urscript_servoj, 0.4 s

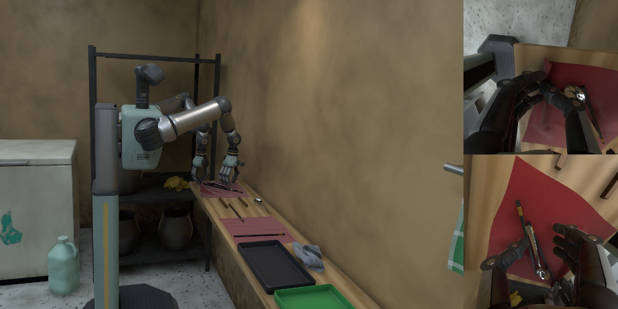R joints 114 -7 -125 81 -56 32 -31, 525 56 61, -5 -2 -100, -86 -50 5, 40, tips 0 -30 145, 23 28 147, 0 28 146, -23 28 146. L joints 112 42 -124 130 -65 2 -6, 390 200 24, -3 -1 -100, 100 1 -3, 0, tips 0 6 143, 23 -2 144, 0 -11 147, -23 -2 144. Torso joints 707. Base. Camera -90 -1903 691, 29 93 -23, 96 -29 6
servoj([1.9920, -0.1189, -2.1879, 1.4211, -0.9780, 0.5521, -0.5415]) # right
rq_move(174) # right
set_thumb([0.000, -0.030, 0.145]) # right
set_index([0.023, 0.028, 0.147]) # right
set_middle([0.000, 0.028, 0.146]) # right
set_ring([-0.023, 0.028, 0.146]) # right
servoj([1.9550, 0.7369, -2.1613, 2.2736, -1.1424, 0.0396, -0.1013]) # left
rq_move(255) # left
set_thumb([0.000, 0.006, 0.143]) # left
set_index([0.023, -0.002, 0.144]) # left
set_middle([0.000, -0.011, 0.147]) # left
set_ring([-0.023, -0.002, 0.144]) # left
set_torso([0.707])
set_base([0.000, 0.000, 0.0000])

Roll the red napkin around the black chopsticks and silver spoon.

servoj([1.9656, -0.1734, -2.2316, 1.3228, -0.9617, 0.5867, -0.6296]) # right
rq_move(165) # right
set_thumb([0.000, -0.032, 0.145]) # right
set_index([0.023, 0.030, 0.147]) # right
set_middle([0.000, 0.030, 0.146]) # right
set_ring([-0.023, 0.031, 0.146]) # right
set_thumb([0.000, -0.002, 0.140]) # left
set_middle([0.000, -0.003, 0.144]) # left
set_base([0.000, 0.000, 0.0001])
